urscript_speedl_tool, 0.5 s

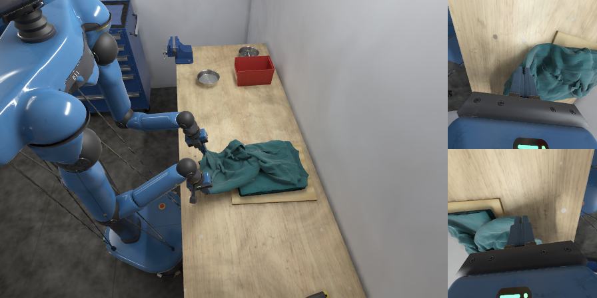R -45 997 490, 30 95 7, -95 31 -9, 4. L -71 997 711, 30 95 0, 95 -30 12, 4. Base. Camera 1991, 2 81 58, 100 -3 0

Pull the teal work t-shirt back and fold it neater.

speedl(in_tool([0.007, 0.086, -0.019, -0.23, 0.00, 0.01]), a=5) # right
rq_move(255) # right
speedl(in_tool([-0.001, -0.080, -0.016, 0.21, 0.00, 0.00]), a=5) # left
rq_move(250) # left
set_base([0.000, 0.000, 0.000])
